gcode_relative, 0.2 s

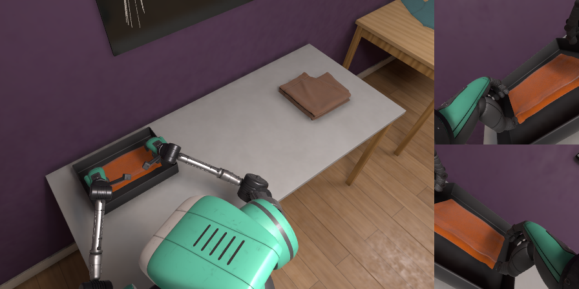R 652 -131 126, 26 4 -97, 97 4 26, 56, tips 15 11 124, 21 82 126, 4 82 125, -12 82 122, -28 84 109. L 653 95 123, 25 -4 -97, -96 7 -25, 56, tips 15 -11 124, 21 -82 125, 4 -82 126, -12 -82 122, -28 -84 109. Base. Camera -167 109 1279, 49 -35 -80, -58 -81 0

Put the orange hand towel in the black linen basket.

T1 G91 G1 X-5.6 Y0.4 Z15.4 A0.0 B-0.6 C0.1 S55.9
T2 G91 G1 X-5.7 Y0.3 Z14.7 A0.1 B-0.5 C0.0 S55.4
